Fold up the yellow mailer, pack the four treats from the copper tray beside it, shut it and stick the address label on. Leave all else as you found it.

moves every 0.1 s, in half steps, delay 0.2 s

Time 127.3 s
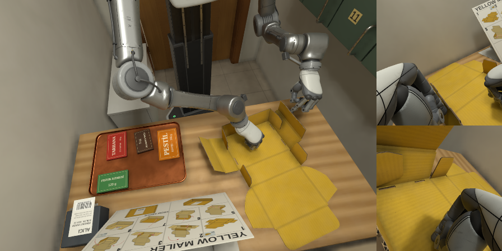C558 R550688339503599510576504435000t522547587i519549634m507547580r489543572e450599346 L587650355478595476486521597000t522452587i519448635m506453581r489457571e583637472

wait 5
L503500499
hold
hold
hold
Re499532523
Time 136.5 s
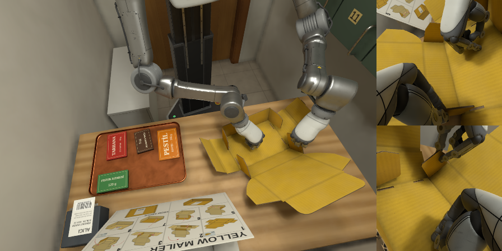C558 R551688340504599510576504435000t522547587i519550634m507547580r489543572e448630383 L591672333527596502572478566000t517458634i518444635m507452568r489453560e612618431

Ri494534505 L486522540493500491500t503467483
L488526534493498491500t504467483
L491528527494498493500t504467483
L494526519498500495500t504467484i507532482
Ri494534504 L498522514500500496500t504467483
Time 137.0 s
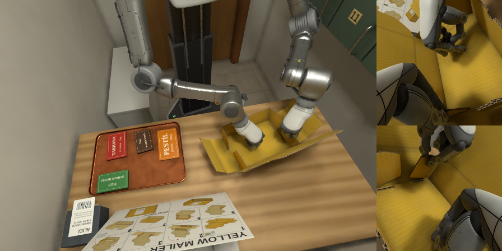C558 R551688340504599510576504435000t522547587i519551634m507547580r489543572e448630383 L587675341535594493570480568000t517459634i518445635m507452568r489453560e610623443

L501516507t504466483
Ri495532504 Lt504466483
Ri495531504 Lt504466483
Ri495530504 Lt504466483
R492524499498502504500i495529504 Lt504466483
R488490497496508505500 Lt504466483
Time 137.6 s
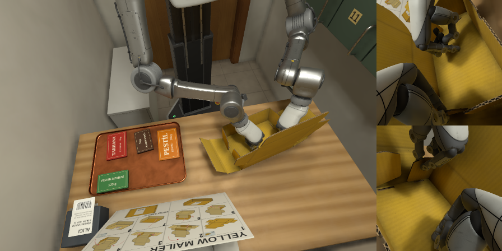C558 R551688340504599510576504435000t522547587i519551634m507547580r489543572e448630383 L587677342536593491570479568000t517459634i518445635m507452568r489453560e609624445

R484452496491512505500 Lt504466483
R486418497488512504500i498513501 Lt504466483
R480404496487510501500i502488498 Lt504465483i506529483
R468404493487504499500i503482497 Lt504465483
R456412491488496497500i502485497 Lt504465483
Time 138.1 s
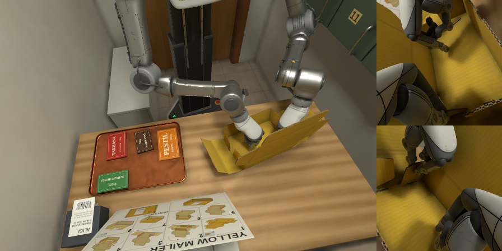C558 R548677339502600503571501429000t522547587i515573639m507547580r489543572e445631385 L587677342536593492570479568000t517460634i518446635m507452568r489453560e610625445

R445418486490490494500i501492498 Lt504465483
R439424481490486492500 Lt504465483
R435426480490484492500 Lt504465483
R440432482492484492500 Lt504465483
R463458491496490494500 Lt504465483i506529484
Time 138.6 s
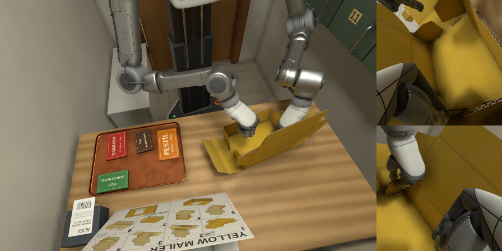C558 R536656335508600494575490434000t522547587i518552635m507547580r489543572e429626381 L587677342536593492570479568000t517460634i518446635m507452568r489453560e610624445

Lt504465483
Lt504465483
Lt504464482
Lt504464482
Lt504464482
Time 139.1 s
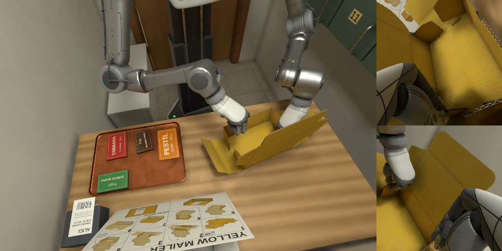C558 R529649333512599492578486439000t522547587i519552635m507547580r489543572e423624379 L587677342536593492570479569000t517459634i518446635m507452568r489453560e610624445

R498500499 Lt504464482
Lt504464482
Lt504464482
Lt504464482
Lt504464482
Lt504464482
Rt500501503i500504501 Lt504464482
Rt498498521i498520504 Lt504464482
Rt492479542i497539504 Lt504464482
Rt489454542i498551500 Lt504464482
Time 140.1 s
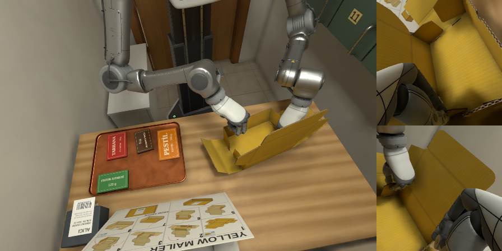C558 R529649333511599492578486439000t522548589i519553635m507547580r489543572e422624379 L587677342536593492570479569000t517459634i518446635m507452568r489453560e609625445

Rt489450525i499540497 Lt504464482
Rt493462506i500527495 Lt504464482
Rt497482499 Lt504464482
Lt504464482
Rt500499500i500501500 Lt504464482
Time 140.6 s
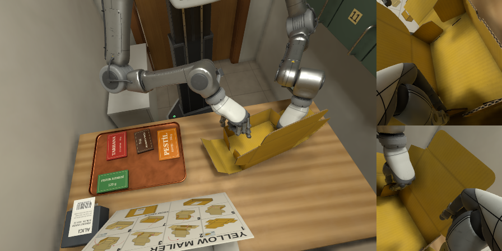C558 R529649333511599492578486439067t509494634i516607636m507547580r489543572e423624379 L587677342536593492570479569000t517459634i518446635m507452568r489453560e609625445

R485498494498500499500t501505500i500495501 Lt504464482i506529484
R461498484497500497500t501508500i500492501 Lt504464482
R445500477495498496500t501510500i500490500 Lt504464482
R439500475496498494500i500490500 Lt504464481
R439498475496498494500i500490500e438472503 Lt504464481
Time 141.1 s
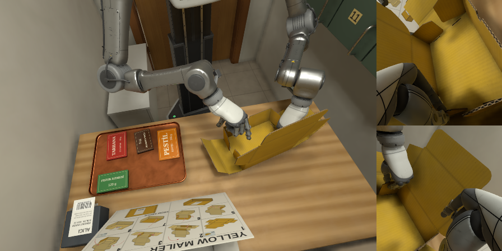C558 R524649331513599490578484439064t510496633i516605636m507547580r489543572e416622380 L587677342536593492570479568000t517459634i518446635m507452568r489453560e609625445

R441500476498498495500t500502498i500490500 Lt504464482
R441500476495498496500t501505500i500489500 Lt504465482
R441500476495500496500t501509500i500489500 Lt504465482
R441500476496500494500t502511500i500489500 Lt504465482
R442504474496498494500t502511500i500489500 Lt504465482
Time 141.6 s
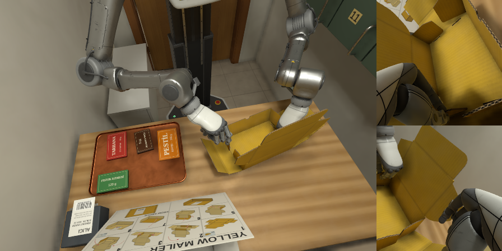C558 R508649324517598487578478442046t511505634i516588635m507547580r489543572e400615383 L587677342536593492570479569000t517459634i518446635m507452568r489453560e610625445

R445514477498498495500t502511500i500489500 Lt504465482
R450524479497500497500t501509500i500495500 Lt504465482
R461538484495500496500t501508501i500494500 Lt504465482
R474552489495500496500t501508501 Lt504465482
R486560497497500497500i500499500 Lt504465482
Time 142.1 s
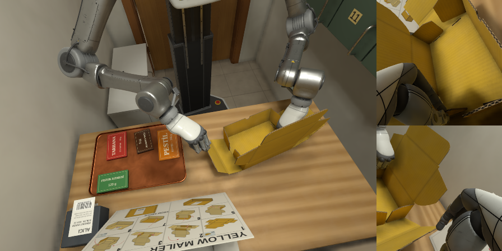C558 R494653317522596484578473443023t514521634i516574636m507547580r489543572e389609387 L587677342536593492570479569000t517459634i518446635m507452568r489453560e609625445

R496562500499500497500t500509498i501489497m500500499r500501499 Lt504465482
R497562501499500497500t501502500i500499500m500500499r500501500 Lt504465482
R501562503t500504499i500497499 Lt504465482
R501546503498500499500t501511497i501493498m500500498r500500498 Lt504465482
R501522503t500501500i499503500m500500501r500499500 Lt504465482i506528484
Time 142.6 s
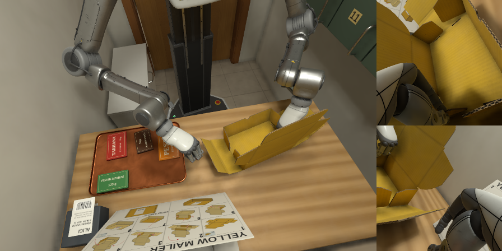C558 R491669316525595483577470444011t515530634i517567635m507547580r489544571e392614392 L587677342536593492570479569000t517459634i518446635m507452568r489453560e610625445

Ri499505501 Lt504464482
Rt499494502r500500501 Lt504464482
Lt504464482i506528485
Lt504465482
Lt504464482
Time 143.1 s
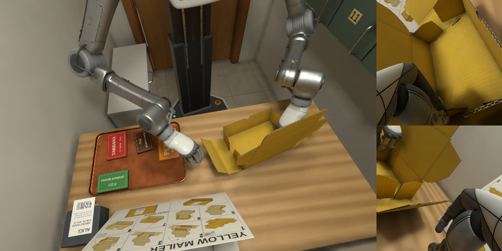C558 R492673316525595482577469444012t515531634i516570635m507547581r489544571e393616393 L587677342536593492570479569000t517459634i518446635m507452568r489453560e609625445

R504496502 Lt504464481
Lt505464481
Lt504464481
Lt504465482
Lt504465482
R507500503 Lt504465482
R533502505 Lt504465482
R558500511498496499500 Lt504464482
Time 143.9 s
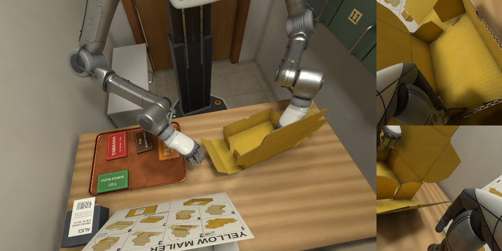C558 R492673316525595482577469444012t515531634i516570635m507547581r489544571e394616393 L587677342536593492570479569000t517459634i518446635m507452568r489453560e609625445

R563486515498486499500 Lt504464482
R556470517499474497500 Lt504465482
R550466516499470497500 Lt504465482
R551468519497468497500 Lt504464482
R553474519498468495500 Lt504464482
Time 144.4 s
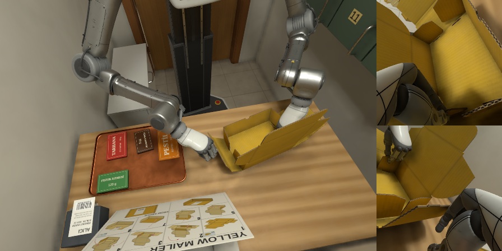C558 R507669319529595485584467456012t515531634i516570635m507547581r489544571e398614383 L587677342536593492570479569000t517459634i518446635m507452568r489453560e609625445

R553480519500468496500 Lt504464482
R553488518502468496500 Lt504464482
R551494517502468496500 Lt504464482
R546500515500468496500 Lt504464482
R536504513500470496500 Lt504464482
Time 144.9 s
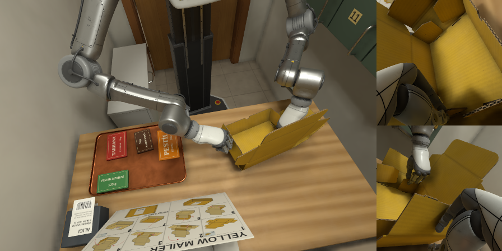C558 R521665324536593493591464482012t515531634i516570635m507547581r489544571e403601363 L587677342536593492570479569000t517459634i518446635m507452568r489453560e609625445

R527510509502476496500i500502501 Lt504464482
R519514506502484496500 Lt504464482
R517516505500486500500 Lt504464482
R513518505500486504500 Lt504464482
R509516504501490509500i499504501 Lt504464481
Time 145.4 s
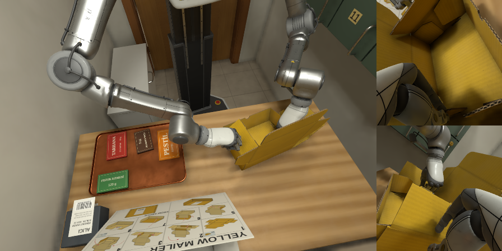C558 R528668326540592500592460500011t515531634i517569635m507547580r489544571e414586345 L587677342536593492570479569000t517459634i518445635m507452568r489453560e609625445

R506512502502492512500 Lt504464481
R501502503500494511500i499505501 Lt504464481
R501494503500496511500i499506501 Lt504464481
R508496506500498506500 Lt504464482
R516502509 Lt504464482
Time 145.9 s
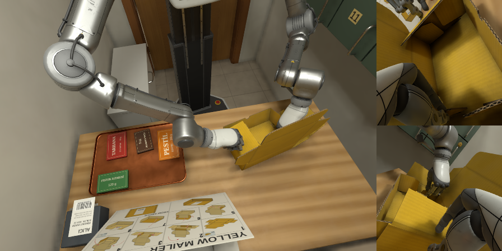C558 R528667326534594502594466507011t515531634i516569635m507547580r489544571e420576338 L587677342536593492570479569000t517459634i518446635m507452568r489453560e609625445

R515512511500500504500i499505501 Lt505464481
R513518510500500506500 Lt505464481
R510522508500498511500i499506502 Lt504464481
R508526508500496515500i499508502 Lt504464481
R508530508499494517500 Lt504464481
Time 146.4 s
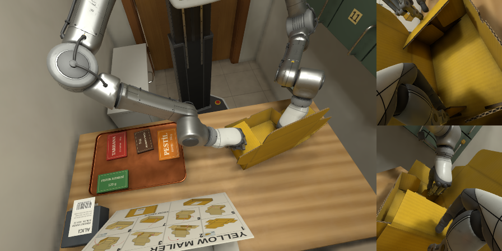C558 R531668326531595502595469508011t515531634i517568634m507547580r489544571e423577338 L587677342537593492570479569000t517459634i518445635m507452568r489453560e610625445

R510536508499494519500i499510503 Lt504464481
R511542509498492527500 Lt504464481
R511548509497492538500i498513504 Lt504464481
R511558511495490543500i498516504 Lt504464481
R506566511494492547500i497520505 Lt504464481
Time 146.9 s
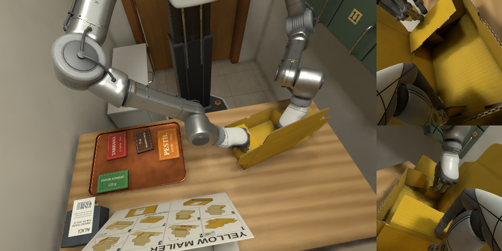C558 R533668326516599501598484514008t515531634i518561632m507547580r489544571e435568332 L587677342537593492569479569000t517458634i518445635m507452568r489453560e609624445

R497574514495500550500i496526507 Lt504464481
R494500498501502492500i495532509 L502502496500500500500t504464481
R486494498504500474500i494537512 Lt504464481
Ri496531507 Lt504464481
Ri499507500 L497500503t504464481
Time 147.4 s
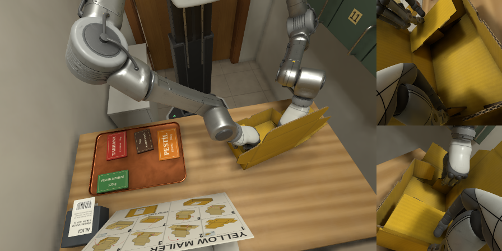C558 R535668325505600500599495516018t515530634i515581638m507547581r489544571e441563330 L588678342536593491570479569000t517459634i518445635m507452568r489453560e610625445

Ri500499499 Lt504464481
Ri500494499 Lt504464481
Ri501492499 Lt504464481
Ri501490499 Lt504464481
Ri501489499 Lt504464481
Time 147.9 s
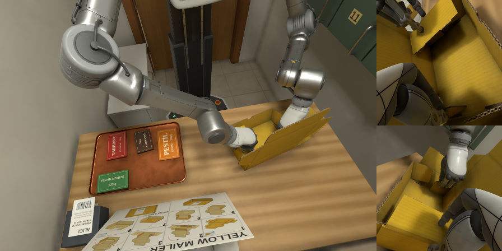C558 R535668325506600500598494516019t515531634i514584637m507547580r489544571e440564330 L588677342536593491570479569000t517458634i518445635m507452568r489453560e610625445

Ri501488498 Lt504464481
Ri502487498 Lt504464481
Ri502488498 Lt504464481
R493506506502502490500i502489498 Lt504464481
R485510509505506476500i501490498 Lt504464481
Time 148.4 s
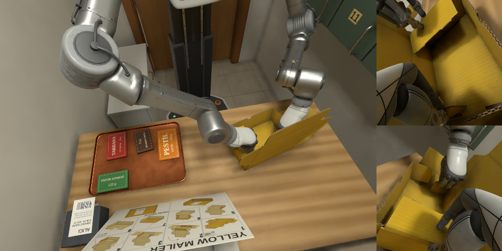C558 R536668325506600500598494516014t515531634i516574636m507547580r489544571e440564330 L588677342536593491570479569000t517458634i518445635m507452568r489453560e610624445

R477512510507510468500 Lt504464481
R475514509506510464500 Lt504464481
R478512506504508474500 Lt504464481
R482506501i501496499 Lt504464481
R484504498 Lt504464481
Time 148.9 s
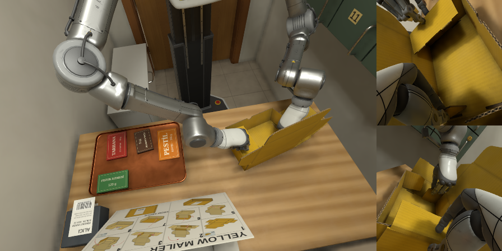C558 R532669326531595503594469509011t515531634i516569635m507547580r489544571e427575336 L587677342537593491570479569000t517458634i518445635m507452568r489453560e610625445

R484502496500500500500 Lt504464481
R486498497i500495499 Lt504464481
R489492500 Lt504464481
R498492506 Lt504464481
R508496508i500499500 Lt504464481
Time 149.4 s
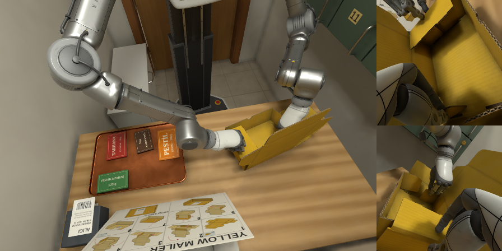C558 R529668325533594503594467509010t515531634i517567634m507547580r489544571e425573336 L587677342536593491570479569000t517458634i518445635m507452568r489453560e610625445

R515500511i500501501 Lt504464481
R519504512i499502501 Lt504464481
R517508511499500502500i499503501 Lt504464481
R511514509498500504500i499503500 Lt504464481
R508518506499498508500 Lt504464481
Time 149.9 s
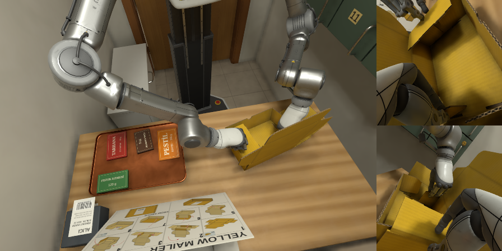C558 R532668326532595503594468509010t515531634i516567635m507547580r489544571e425576336 L587677342536593491570479569000t517458634i518445635m507452568r489453560e610625445

R505520504499498513500i499503500 Lt504464481
R504520502498496514500 Lt504464481
R503526503498496516500 Lt504464481
R506532502497494523500i499503501 Lt504464481
R507536505497492533500i499504502 Lt504464481
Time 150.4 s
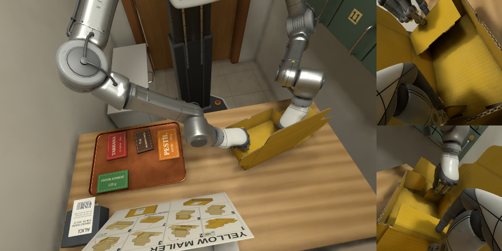C558 R534670327524597502596475512011t515531634i517568634m507547581r489544571e431574334 L587677342537593491570479569000t517458634i518445635m507452568r489453560e610624445

R507544505496492542500 Lt504464481
R507552505494492545500t500504499 Lt504464481
R500560506494496547500t501510498i500502502m500500498r500500498 Lt504464481
R492568508493504549500t502518496i500499501m500500496r500500497 Lt504464481
R499502497500500500500t503526493i501497501r500500497 L499502497500500500500t504464481
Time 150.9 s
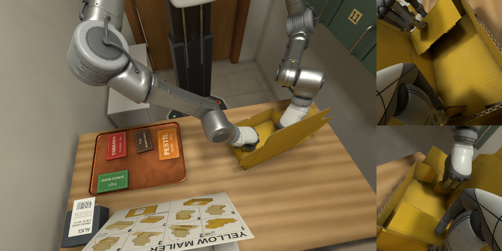C558 R538671327498600498598503519013t514525635i518561630m507547580r489544571e451562329 L588677342537593491570479569000t517458634i518445635m507452568r489453560e609624445

R494500498502498490500t503529493i500498503m500500497r500500497 Lt504464481
Rt503527493m500500497r500500497 Lt504464480i506528485
Rt502520494i500495499m500500497r500500497 Lt504464481
R500510504t502520494m500500497r500501497 Lt504464481
Rt502519494m500500497r500501497 Lt504465481
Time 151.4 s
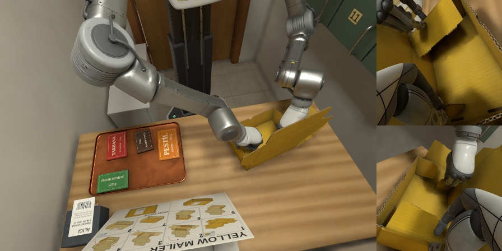C558 R538670326495600498598505518005t516533634i518561632m507547575r489544566e450561329 L588677341537592490570479569000t517458634i518445635m507452568r489453560e610625445

R498510504t501514496i500500501m500500497r500501497 Lt504464481
Rt501511497i499503501m500500497r500501497 Lt504464481
Rt501509498i499506502m500500497 Lt504464481
Rt501507498i499507502m500501498 Lt504464481
R495510502500502494500t500505499i498509503m500500501r500500502 Lt504464481
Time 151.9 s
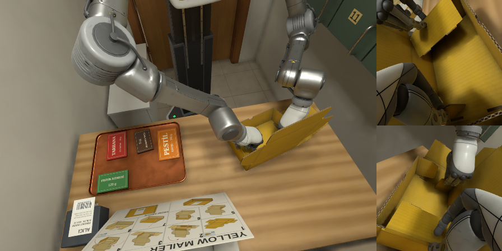C558 R538670326495600498598505519006t516532634i518560632m507548570r489545561e451561329 L588677341537593490570480569000t517458634i518445635m507452568r489453560e610625446

R488512502504504480500t500504499i498510503m500500503r500499504 Lt504464481
R480510501506506470500t500503500m500499505r500499504 Lt504465481
R477510499507506466500i499506502m500499504r500499504 Lt504464481
R477510499506506466500t500501500m500500504r500499503 Lt504464481
R479508498506506466500m500500503r500500503 Lt504465481
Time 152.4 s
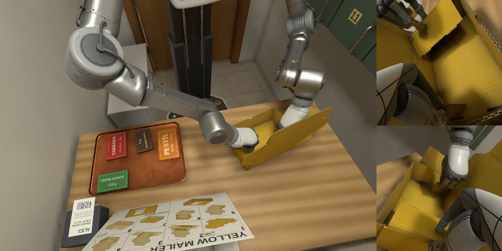C558 R536670326513599502598487515008t516535634i517570635m507547574r489544565e439568331 L588677341536593490570480569000t517458634i518445635m507452568r489453560e610625446

R479506498505506472500r500500502 Lt503465481
R482502497t499496500i500497500m500499504r500500504 L499502502t503464481
R483502495m499500502 Lt503465481
Ri500494499m499500502 Lt503465481
R494502500i500493499m500501502 Lt503465481
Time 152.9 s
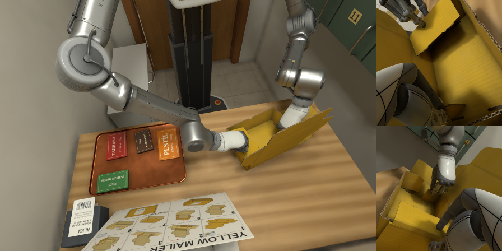C558 R533670325532595504594468512013t515532634i516575636m507546579r489544571e432571333 L588677341536593490570480569000t517458634i518445635m507452568r489453560e610624446

Ri500492498 Lt503465481
Ri501491498 Lt503465481
R499498502500500500500i501490498 L499498502500500500500t503465481
Ri501490498 Lt503465481
Ri501491498 Lt503465481
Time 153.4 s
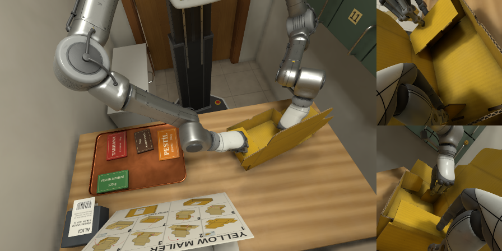C558 R533670324532595504594468512013t515531634i516572636m507547580r489544571e431571333 L588677341536593490570480569000t517458633i518445635m507452568r489453560e610624446

Lt503465481
L499502502t503465482
R495502502 Lt503465482
R489502500 L497504501t503465481
R484500498i501495499 L496506498t503465481
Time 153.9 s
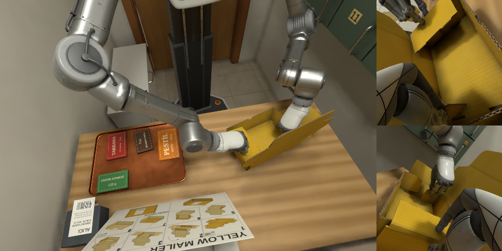C558 R532670324532595504594467512011t515531634i516569635m507547580r489544571e431570333 L588677341536593490570480569000t517458634i518445635m507452568r489453560e610624446

R487494499 Lt503465481
R495490502 Lt503465481
R505492504i500498500 Lt503465481
R512496507i500501500 Lt503465481
R517500511500502500500i499503501 Lt503465482
